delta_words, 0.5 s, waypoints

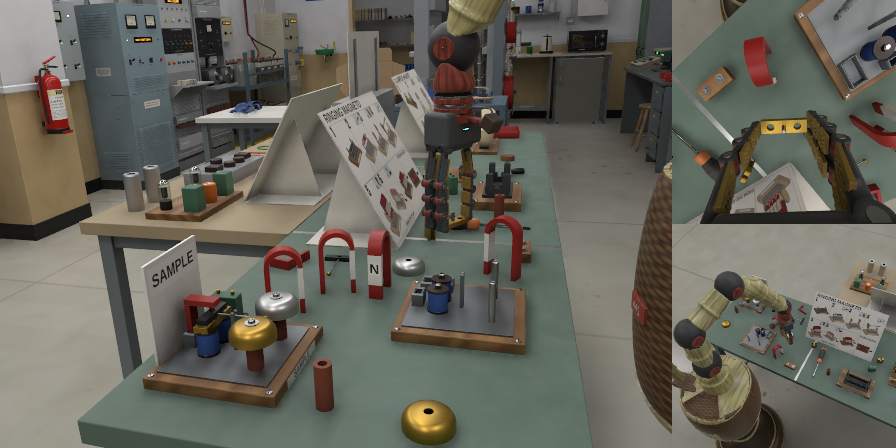R 187 302 970, 1 100 2, -77 2 -64, 65. Base. Camera 400, -1 31 95, 100 5 0

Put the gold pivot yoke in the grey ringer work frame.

R left 40 near 142 tipnear 1 ccw 24 close 9 B500500500
